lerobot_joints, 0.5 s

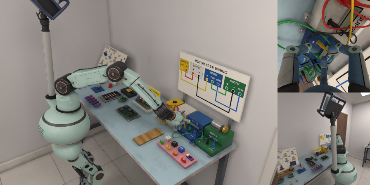R joints 53 60 69 75 42 -109, 543 -508 77, 73 1 -68, 68 0 73, 27, tips 0 -21 133, 18 11 133, -20 12 132. Torso joints 298. Base. Camera -390 -1388 998, 49 73 -48, 83 -56 -2
{"j1.pos": 53.0, "j2.pos": 60.4, "j3.pos": 68.5, "j4.pos": 75.4, "j5.pos": 41.6, "j6.pos": -109.5, "grip.pos": 19, "thumb_x.pos": 0.0, "thumb_y.pos": -21.2, "thumb_z.pos": 132.8, "index_x.pos": 18.3, "index_y.pos": 10.5, "index_z.pos": 132.8, "middle_x.pos": -19.5, "middle_y.pos": 11.7, "middle_z.pos": 132.3, "t1.pos": 298.5, "forward.pos": 0.0, "left.pos": 0.0, "turn_left.pos": 0.0}

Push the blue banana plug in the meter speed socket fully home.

{"j1.pos": 57.7, "j2.pos": 46.6, "j3.pos": 75.0, "j4.pos": 60.8, "j5.pos": 47.4, "j6.pos": -96.9, "grip.pos": 18, "thumb_x.pos": 0.0, "thumb_y.pos": -20.8, "thumb_z.pos": 132.9, "index_x.pos": 18.1, "index_y.pos": 10.7, "index_z.pos": 133.1, "middle_x.pos": -18.9, "middle_y.pos": 10.6, "middle_z.pos": 132.7, "t1.pos": 298.6, "forward.pos": 0.1, "left.pos": 0.0, "turn_left.pos": 0.0}
